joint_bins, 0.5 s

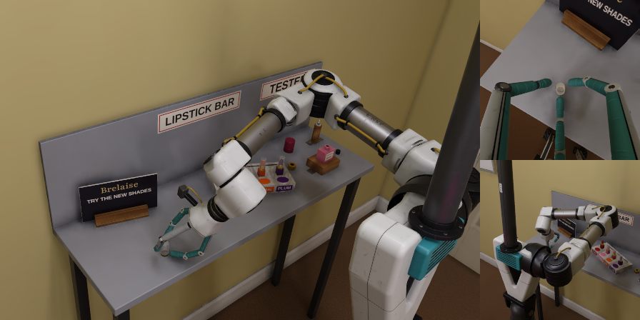R joints 105 7 -100 109 -122 72 25, 499 192 31, 53 27 -80, 3 -95 -30, 36, tips 0 -25 199, 21 12 199, -21 12 200. Torso joints 279. Base. Camera -152 680 858, 56 -61 -56, -68 -73 11

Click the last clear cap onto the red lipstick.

128 128 128 128 128 128 128 35 128 133 128 124 126 128 133 125 128 128 128 128 128
